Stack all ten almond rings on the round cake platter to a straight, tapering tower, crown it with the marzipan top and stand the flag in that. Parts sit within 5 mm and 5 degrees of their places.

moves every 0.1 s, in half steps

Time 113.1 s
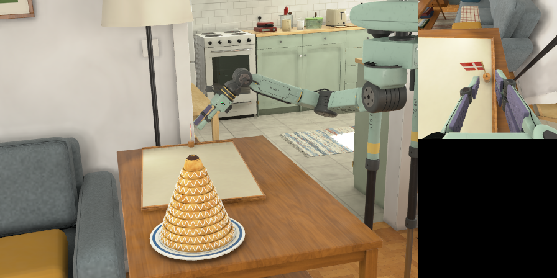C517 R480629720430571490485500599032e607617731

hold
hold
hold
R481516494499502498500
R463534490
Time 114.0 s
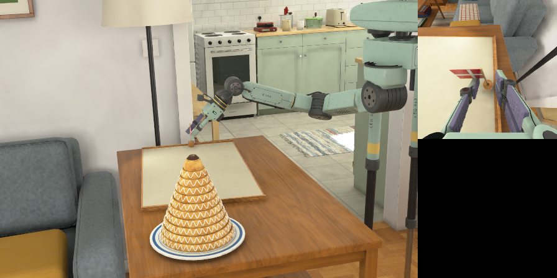C517 R472637718431571490486500599032e601619728

R492508499
hold
R500500500
R500500500500500500468
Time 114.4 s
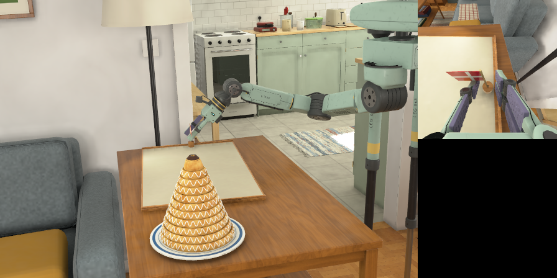C517 R470638718430571490486500599032e600619728

hold
hold
hold
hold
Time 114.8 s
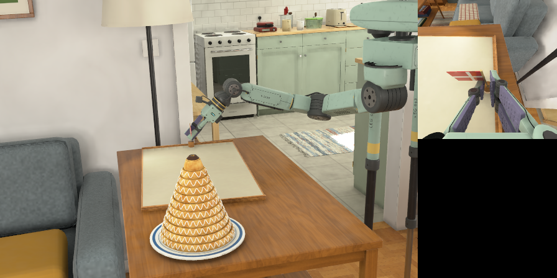C517 R470638718431571490486500599006e600619728

hold
hold
hold
R500496500
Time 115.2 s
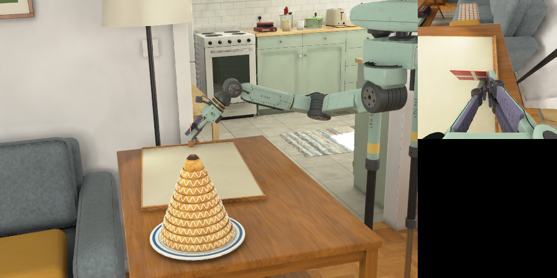C517 R470638718430571490486500599002e600619728

R500478500
R500456497
R503432483500498500500
R503418466498494501500
